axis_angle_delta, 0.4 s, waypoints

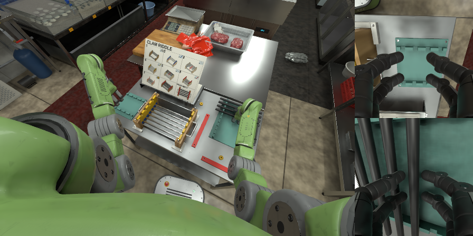R 625 -277 25, 36 -9 -93, -90 22 -38, 22, tips 18 -19 146, 18 19 147, -18 19 147, -18 -19 147. L 477 482 167, 0 -1 -100, 24 97 -1, 32, tips 18 25 147, 18 -23 146, -18 -23 146, -18 28 146. Base. Head 13 60. Camera 99 16 784, 49 11 -87, 23 -97 0

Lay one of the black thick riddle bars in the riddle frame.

right position: 0.0 0.0 0.0; gripper: 1.2; thumb: 0.0 0.5 0.0; index: 0.0 -0.5 0.0; middle: 0.0 -0.6 0.0; ring: 0.0 0.5 0.0
left position: 0.0 -0.1 0.0; rotation: 0.97 -0.22 -0.02 0.1; gripper: 3.4; thumb: 0.0 -0.1 0.0; index: 0.0 -0.3 0.0; middle: 0.0 -0.2 0.0; ring: 0.0 -0.2 0.0
base: 0.0 0.0 0.0
head: -0.1 -0.2
